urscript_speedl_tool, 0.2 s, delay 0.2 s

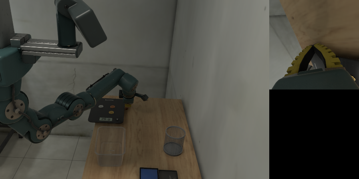R 6 754 1196, 1 82 57, -1 57 -82, 0. Base. Camera 775, 3 49 87, 100 -5 0

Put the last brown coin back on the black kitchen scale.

speedl(in_tool([0.000, 0.001, 0.002, 0.00, 0.00, 0.00]), a=5)
rq_move(255)
set_base([0.000, 0.000, 0.00])
